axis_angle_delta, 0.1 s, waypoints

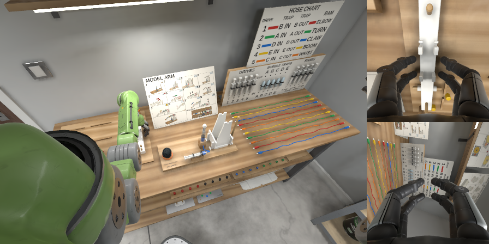R 700 -249 502, 67 66 -34, 15 33 93, 13, tips 19 -15 147, 18 15 146, -18 15 146, -18 -15 147. L 479 530 28, 0 0 -100, -71 71 0, 48, tips 19 32 146, 18 -32 146, -18 -32 146, -18 31 146. Base. Head 29 49. Camera 103 38 774, 58 32 -75, 48 -88 0

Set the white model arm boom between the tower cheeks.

right position: 0.1 0.0 0.0; rotation: 0.91 0.41 -0.02 0.5; gripper: 1.3; thumb: 0.0 0.0 0.0; index: 0.0 0.0 0.0; middle: 0.0 0.0 0.0; ring: 0.0 0.0 0.0
left position: 0.0 0.0 0.0; rotation: -0.15 0.02 -0.99 0.5; gripper: 3.1; thumb: 0.0 -1.1 0.0; index: 0.0 1.1 0.0; middle: 0.0 1.1 0.0; ring: 0.0 -1.1 0.0
base: 0.0 0.0 0.0
head: 0.1 0.0
